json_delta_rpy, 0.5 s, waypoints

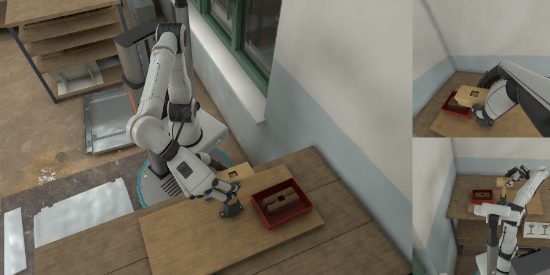R 517 -190 269, 27 62 -74, 92 -39 1, 46, tips 21 30 177, 33 97 178, 9 97 178, -15 61 80, -31 59 72. Camera 812 -535 1031, -47 42 -78, 71 70 -4

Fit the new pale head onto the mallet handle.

{"arm": {"position": {"x": -0.4, "y": -0.1, "z": -30.0}, "rotation": {"roll": 0.0, "pitch": 0.0, "yaw": -0.1}, "grip": 0.23, "thumb": {"thumb_x": 2.1, "thumb_y": 33.0, "thumb_z": -8.0}, "index": {"index_x": -1.6, "index_y": -15.5, "index_z": -4.0}, "middle": {"middle_x": -0.2, "middle_y": -16.1, "middle_z": -5.1}, "ring": {"ring_x": -0.4, "ring_y": 0.3, "ring_z": -0.2}, "little": {"little_x": 0.6, "little_y": -0.1, "little_z": 0.0}}}
